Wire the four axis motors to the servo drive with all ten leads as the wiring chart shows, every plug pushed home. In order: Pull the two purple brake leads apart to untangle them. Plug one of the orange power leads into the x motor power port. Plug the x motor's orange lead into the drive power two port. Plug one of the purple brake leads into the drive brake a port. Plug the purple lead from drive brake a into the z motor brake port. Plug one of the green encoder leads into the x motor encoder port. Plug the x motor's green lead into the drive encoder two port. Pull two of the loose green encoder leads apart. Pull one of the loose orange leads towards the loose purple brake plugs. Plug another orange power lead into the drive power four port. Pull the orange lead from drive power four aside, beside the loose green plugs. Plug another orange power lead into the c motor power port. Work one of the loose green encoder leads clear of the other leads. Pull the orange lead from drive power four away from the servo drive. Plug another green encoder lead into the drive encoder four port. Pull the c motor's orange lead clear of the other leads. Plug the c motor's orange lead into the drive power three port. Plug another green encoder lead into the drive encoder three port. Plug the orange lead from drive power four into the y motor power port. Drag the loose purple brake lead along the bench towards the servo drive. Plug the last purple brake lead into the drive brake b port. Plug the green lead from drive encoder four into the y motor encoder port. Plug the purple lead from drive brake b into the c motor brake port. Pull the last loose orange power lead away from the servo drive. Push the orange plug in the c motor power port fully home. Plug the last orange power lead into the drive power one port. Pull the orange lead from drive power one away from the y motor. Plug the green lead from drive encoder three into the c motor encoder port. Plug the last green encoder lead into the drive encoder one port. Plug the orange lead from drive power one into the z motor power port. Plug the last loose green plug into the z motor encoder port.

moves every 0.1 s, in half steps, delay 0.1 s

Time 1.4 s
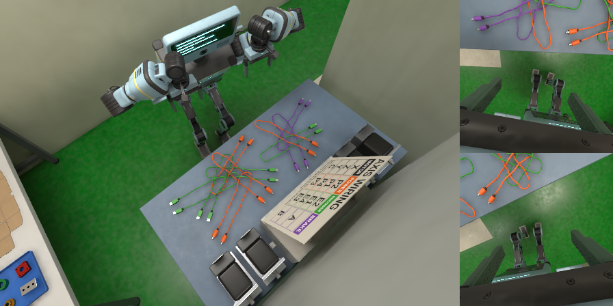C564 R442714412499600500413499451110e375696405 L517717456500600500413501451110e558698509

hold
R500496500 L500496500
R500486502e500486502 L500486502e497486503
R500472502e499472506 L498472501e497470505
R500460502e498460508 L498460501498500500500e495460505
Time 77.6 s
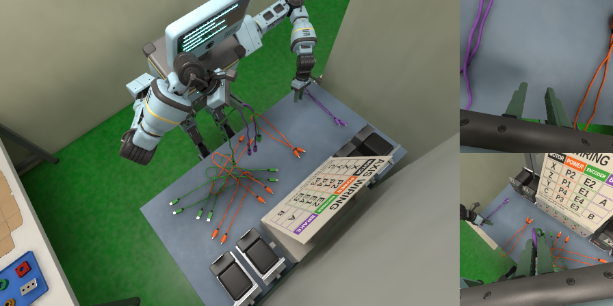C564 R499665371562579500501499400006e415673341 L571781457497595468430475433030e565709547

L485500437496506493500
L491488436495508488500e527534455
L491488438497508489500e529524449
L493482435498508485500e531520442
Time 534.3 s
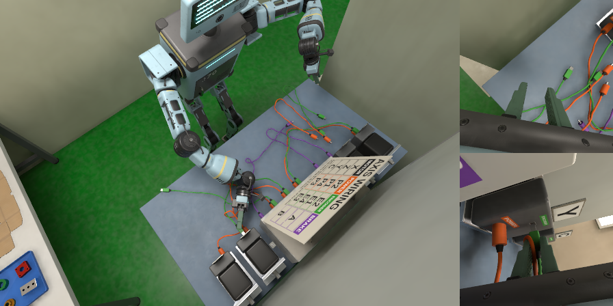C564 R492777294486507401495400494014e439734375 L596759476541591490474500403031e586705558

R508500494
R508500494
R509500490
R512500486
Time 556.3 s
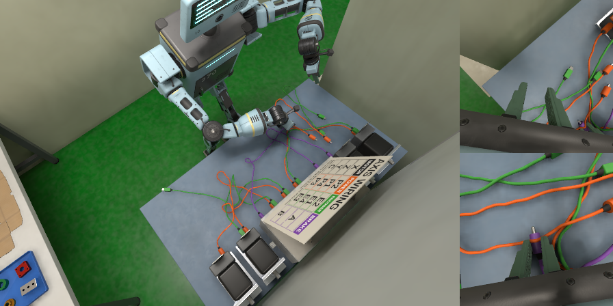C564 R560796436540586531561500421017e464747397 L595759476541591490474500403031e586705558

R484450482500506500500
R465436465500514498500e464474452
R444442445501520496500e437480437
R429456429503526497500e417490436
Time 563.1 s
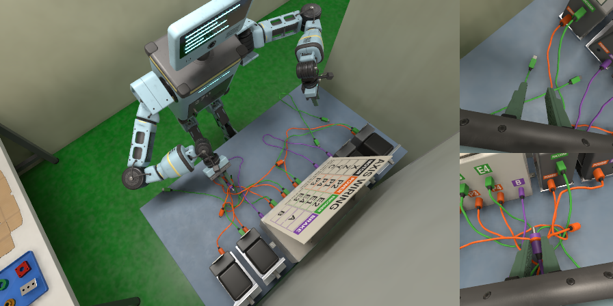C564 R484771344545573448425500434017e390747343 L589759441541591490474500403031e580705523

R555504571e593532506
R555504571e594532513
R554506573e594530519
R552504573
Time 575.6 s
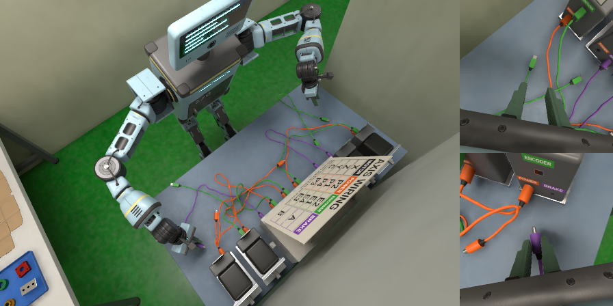C564 R449783279543589483466499406017e372714340 L589759441541591489474500403031e580705523

R518504492490554483500
R521508489489548487500
R527516482492534490500e520520493
R527520476496522493500e530522489
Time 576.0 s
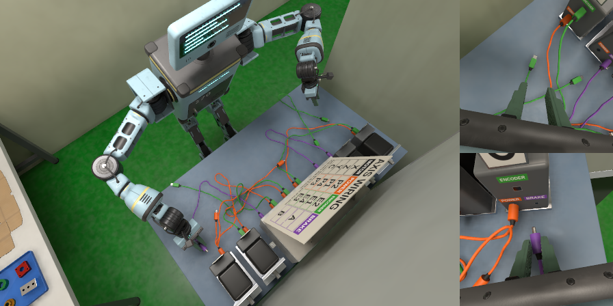C564 R453784277542582460432499427017e370715340 L589759441541591489474500403031e580705523

R520520478497512497500
R514514485
R506506493
hold
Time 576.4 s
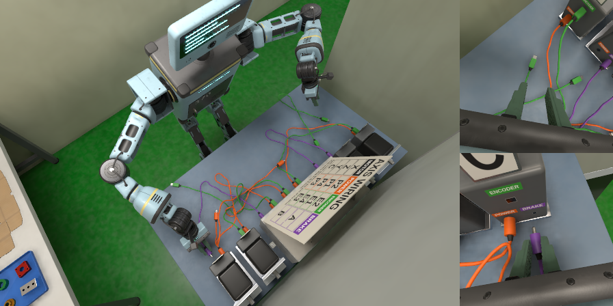C564 R458788273540579454425499434017e375719338 L589759441541591489474500403031e580705523

hold
R500500498
R501500494502500500500
R504500493504502501500
R504498491504502501500
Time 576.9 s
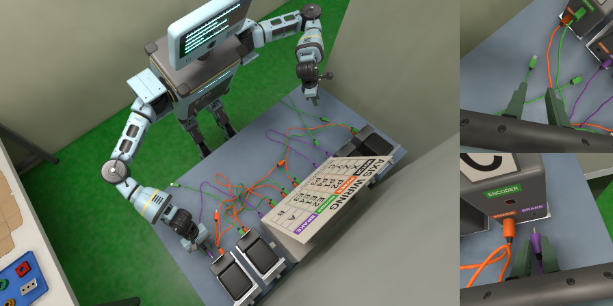C564 R459789272539580454425499434017e377719338 L589759441541591489474500403031e580705523

R503498488503500503500
R504500491503500503500
R504500491503502503500
R504500491
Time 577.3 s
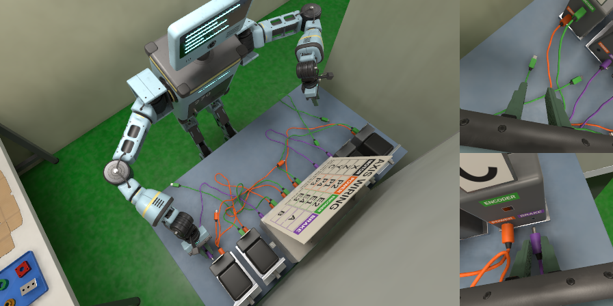C564 R459789270538581456424500435017e379719337 L589759441541591489474500403031e580705523

R504498491502502500500
R506500491
R507500489
R506500491
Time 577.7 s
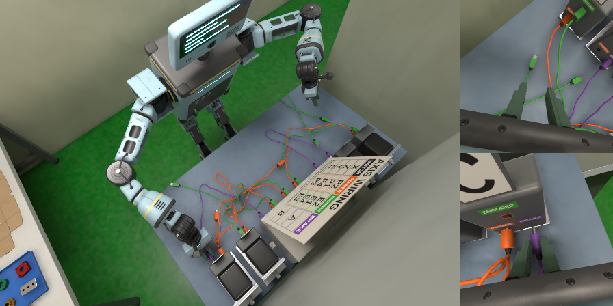C564 R460788268537582457423500436017e382719336 L589759441541591489474500403031e580705523

R506500491
R508500492
R508500492498500500500
R509500490
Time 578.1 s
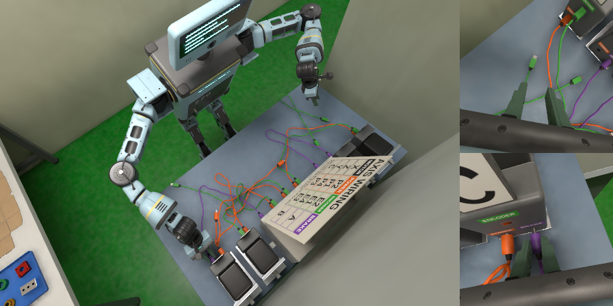C564 R462788266536583457423500436017e385719336 L589759442541591489474500403031e580705523

R509500488499500498500
R509500488
R509500490497500497500
hold
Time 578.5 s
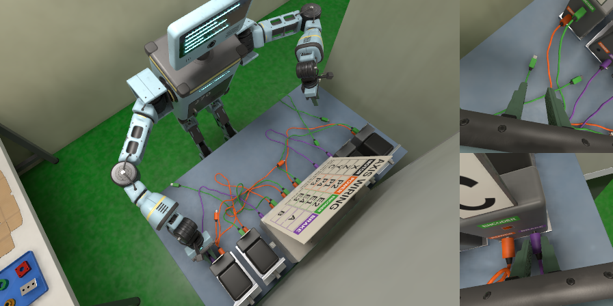C564 R463789265537582457424501436017e386720336 L589759442541591489474500403031e580705523

hold
R509502490497500497500
R509502488495500497500
R509502488493500494500
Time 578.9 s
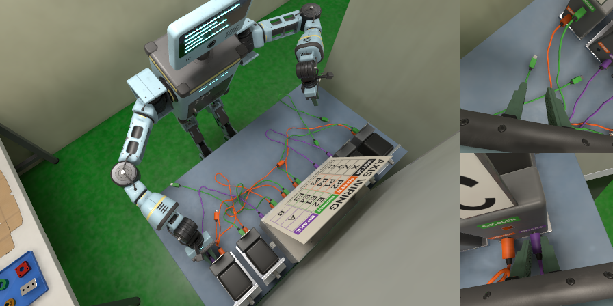C564 R463789265537582456424500436017e386720336 L589759442541591489474500403031e580705523

R512500486491500494500
R512500486493500494500
hold
hold
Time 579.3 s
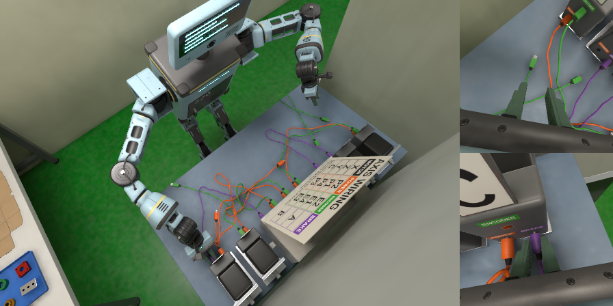C564 R463789265539580455424500435017e385721336 L589759442541591489474500403031e580705523

hold
R511500488499500498500
R512498486500500500500
R512498486501500502500
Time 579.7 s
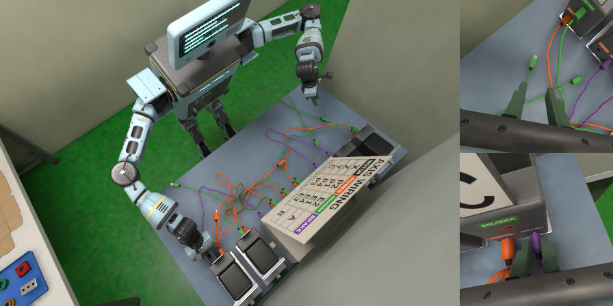C564 R463789264538581456424500435017e386720336 L589759442541591489474500403031e580705523

R511498490501500502500
R508498492502500500500
R508498492502500500500
R509498490501500502500
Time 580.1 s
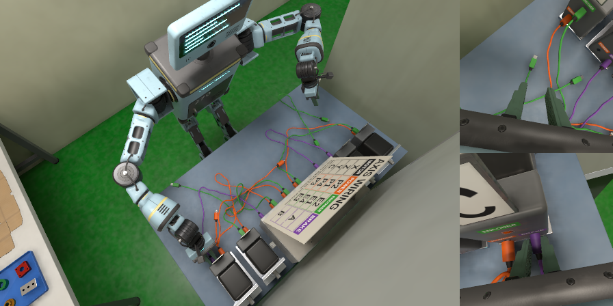C564 R464789264536584459424501435017e388720335 L589759442541591489474500403031e580705523

R509498490501500502500
hold
R508496492
hold
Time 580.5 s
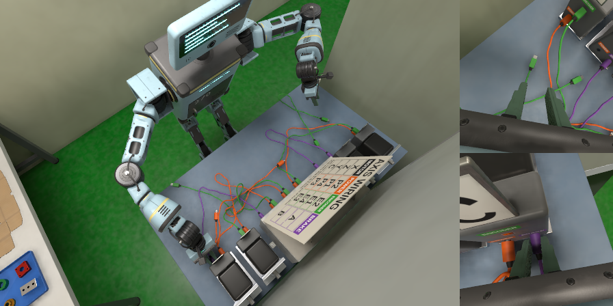C564 R464789264534585460424500435017e390720335 L589759442541591489474500403031e580705523

hold
R506498493 L495500488500510500500
R503498495497500497515 L485500476501520502500
R500498498 L471500460501536502500
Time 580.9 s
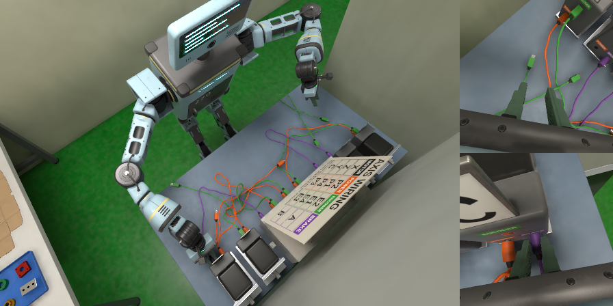C564 R464789264534585460424500436017e390720335 L588759440540591487469500405031e580705523

R498502501 L460498447501550504500
R495504503 L451496441503558505500
R497500503 L450496436503560505500
R497494505e494488499 L448496436503560505500e509488457
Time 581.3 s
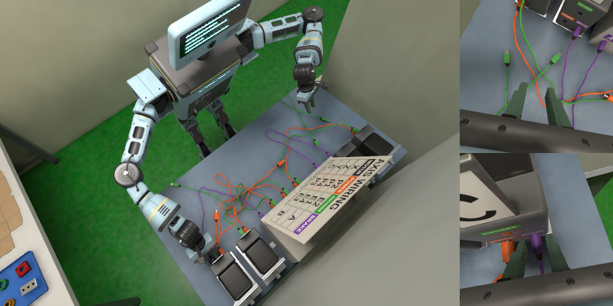C564 R463789264535584459424500435032e389720335 L579758429530592476436501423031e582705518

R494484507 L447496438503562503500e507486454
R486466517500498500500 L447496438503562503500e507492448
R477452527502496500500 L447496440503562503500e505494446
R468448537502490500500 L447496440503562503500e504492443
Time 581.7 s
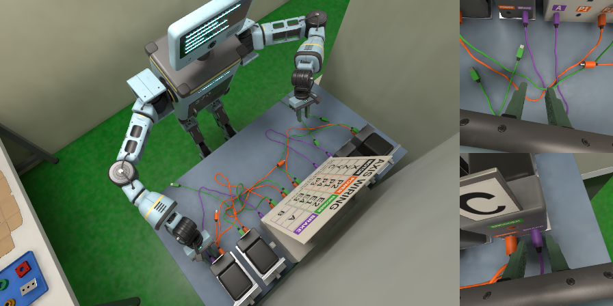C564 R461783267535585460424500435032e385717335 L568758415514594468408500460031e584702507

R463444542502482500500 L449496440504562501489
R457448549503476503500 L449500440504560501500
R456448553503470505500 L449504440504556501500
R456452553503468505500 L453516441504550499500
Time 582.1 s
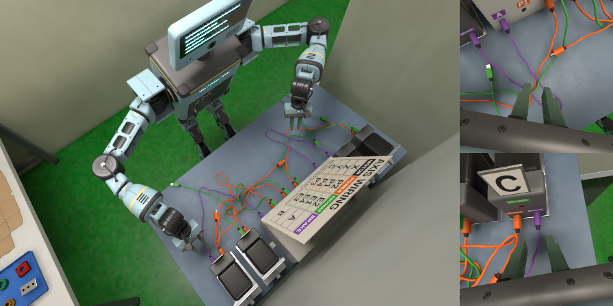C564 R451770278539586467437500423032e368712341 L555758400496595469401500511020e584701489

R459456550501472502500 L455528440502544499500
R468468537502478500500 L458534438502538499500e484514422
R480480524502486500500 L458538438502536499500e480512423
R491490510501492502500 L458540438502534499500e477518426
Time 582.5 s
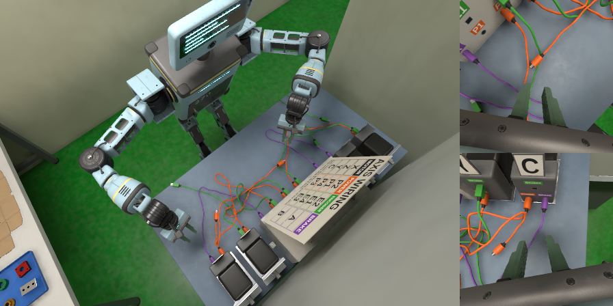C564 R444763286543587475450500413032e359710347 L545765386488596474409500541020e580704472

L458542438502534499500e472524423
R500500500 L460540437500534498500e467526424
L460540437500534498500e462526427
L459538440500534498500e459526432
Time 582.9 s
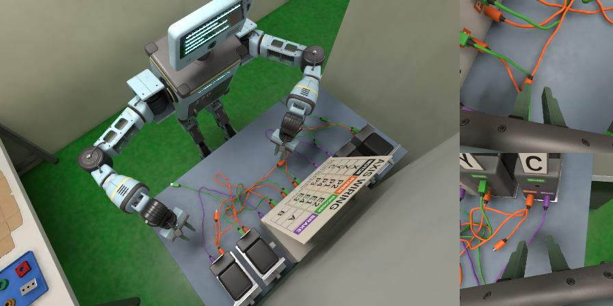C564 R444763287543587476451500413032e358710347 L536774372483596480422500563020e573710455

L464534446500530498500e458524438
L473526458500522500500
L481518475500514500500
L493508488500508500500
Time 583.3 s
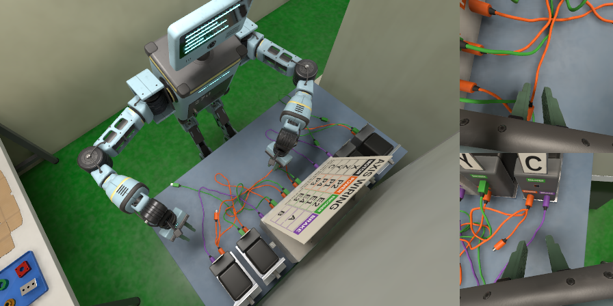C564 R444763287543587476451500413032e358710347 L530779364480597484434499575020e567714446

hold
hold
hold
L500508500
L500516502
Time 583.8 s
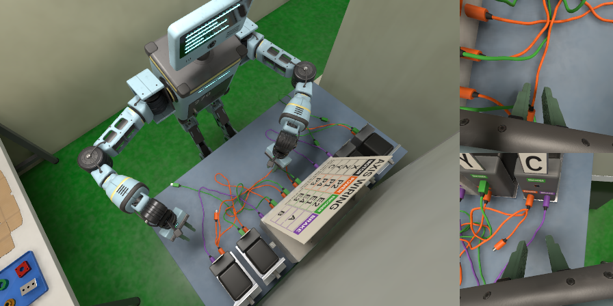C564 R444763287543587476451500413032e358710347 L529780363480597484436499577020e565715444

L500528502500498498500
L500538502
L500544502500498500500
L500544500
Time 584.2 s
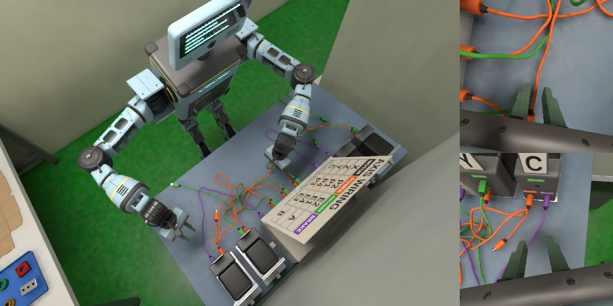C564 R444763287543587476451500413032e358710347 L529787363481597484435500576020e564719444

L500540500500498500500
L498538501e496514499
L500532502e497510497
L500524500
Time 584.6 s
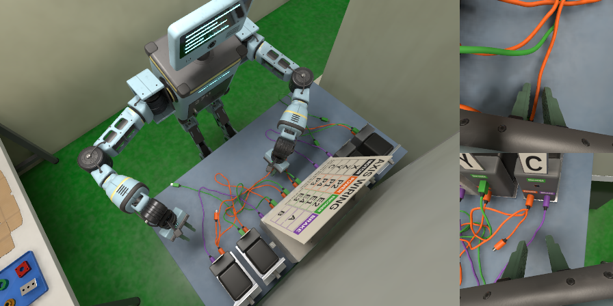C564 R444763287543587476451500413032e359710347 L529795363481597484434499575020e564723443

L500516500
hold
L500502500
L500500500498500500480
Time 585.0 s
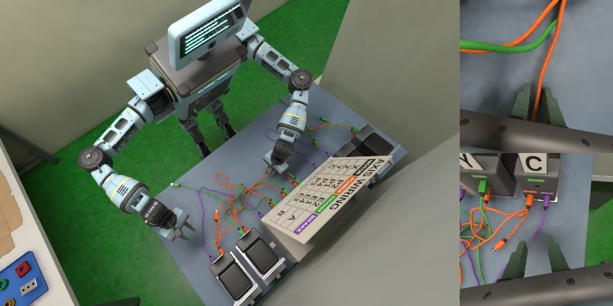C564 R444762287543587476451500413032e358710347 L529798363481597484434499575020e563724443

hold
hold
hold
hold
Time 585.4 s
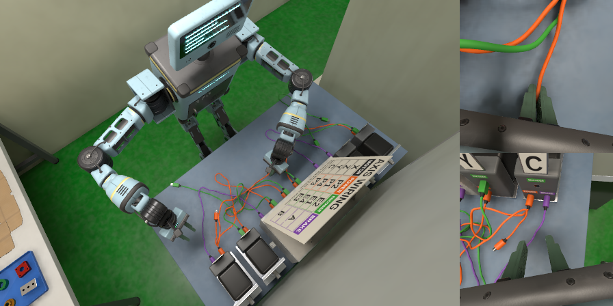C564 R444763287543587476451500413032e358710347 L529799363481597483434500575004e563724443

hold
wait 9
L498500500
hold
hold
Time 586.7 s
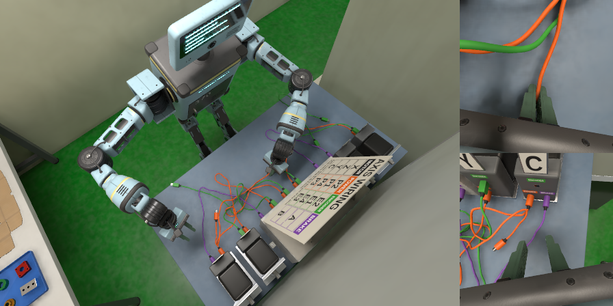C564 R444763287543587476451500413032e358710347 L529798363481597483434500575004e563724443

hold
L500490500
L501478502
L501460506
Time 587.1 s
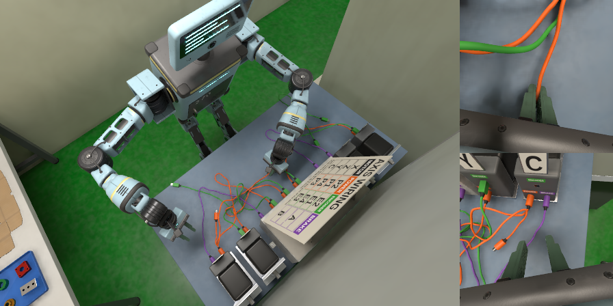C564 R444763287543587476451500413032e358710347 L529796363481597483434500575004e564723444

L498448510502502500500
L490442516502506500500
L482446524502512500500e514464512
L474452531500518498500
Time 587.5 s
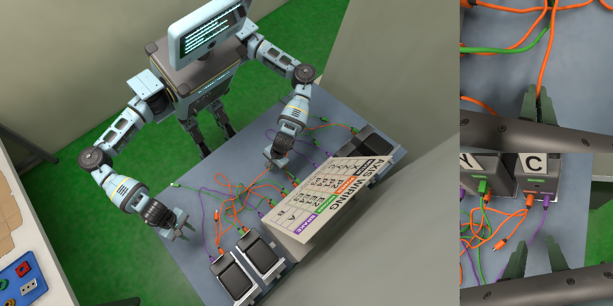C564 R444763287543587476451500413032e358710347 L527784367480597484438500578004e567717446

L468458537502524499500
L463468542502530499500
L460482546502534499500
L457498549502540499500
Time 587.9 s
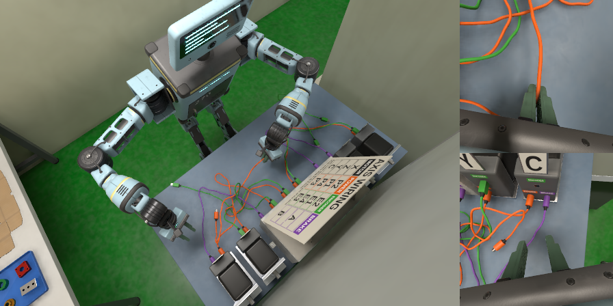C564 R444763287543587476451500413032e358710347 L519778376479597490456500590004e569713448

L457508551500544498500e501498502
L456512553500546498500e500498500
L457512551500546498500e499502498
L459518550502542499500e495508495
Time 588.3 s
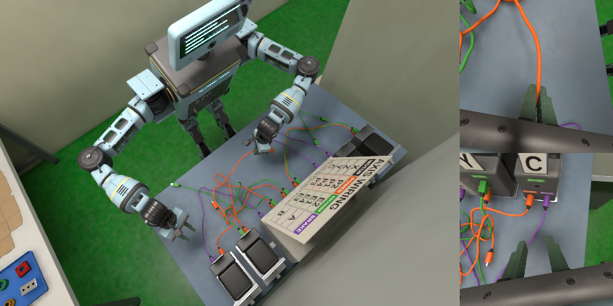C564 R444763287543587476451500413032e358710347 L510780387478598497489500599004e569713448

L462522544500538498500
L469532534500530498500
L473544524502522500500
L480548516502514500500
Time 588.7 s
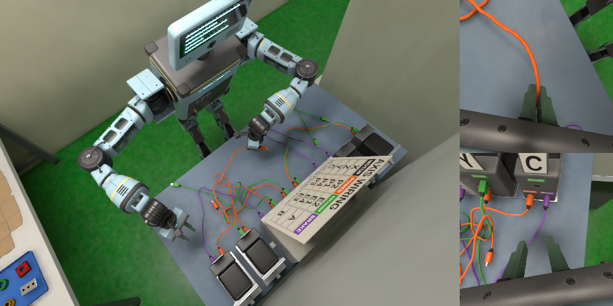C564 R444763287543587476451500413032e359710347 L503785395479598503511500599004e568715447

L485546511500508500500
L492542506498506500500
L497536503498502500540
L498528501500500500540
